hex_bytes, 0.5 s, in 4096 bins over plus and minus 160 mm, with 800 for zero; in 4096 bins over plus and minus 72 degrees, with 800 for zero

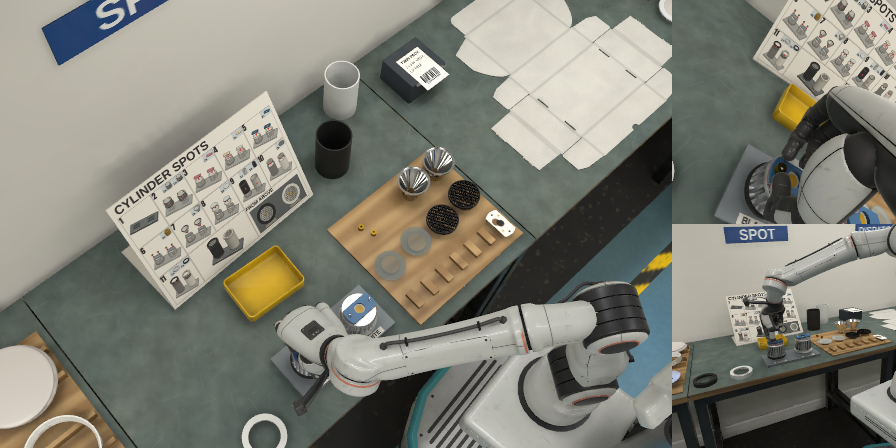R -7 1476 438, 2 100 0, -62 1 78, 7, tips 24 46 154, 25 87 157, 9 61 105, -14 58 94, -31 55 84. Base. Camera 1566, 4 89 45, 100 -4 0

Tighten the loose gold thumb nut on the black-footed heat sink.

80C8108037FF7FA461F37800800800800800800800800800800800800800800800800800800
